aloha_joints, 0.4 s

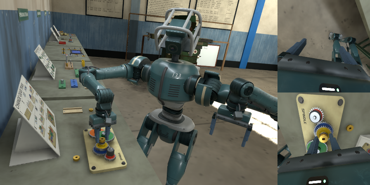R joints 86 29 -89 94 -94 90 -5, 476 -102 87, 0 0 -100, 94 -35 1, 36. L joints 148 95 -122 132 -75 112 -139, 272 373 208, -1 0 -100, 0 -100 0, 110. Torso joints 400. Base. Camera 1051 427 607, -80 -50 -34, -56 82 10
[2.581, 1.662, -2.131, 2.302, -1.311, 1.961, -2.423, 1.00, 1.506, 0.513, -1.545, 1.644, -1.633, 1.571, -0.086, 0.32, 0.400, 0.000, 0.000, 0.000]

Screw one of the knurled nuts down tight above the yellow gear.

[2.582, 1.662, -2.131, 2.302, -1.310, 1.961, -2.423, 1.00, 1.511, 0.517, -1.552, 1.650, -1.630, 1.560, -0.998, 0.32, 0.400, 0.000, 0.000, 0.000]
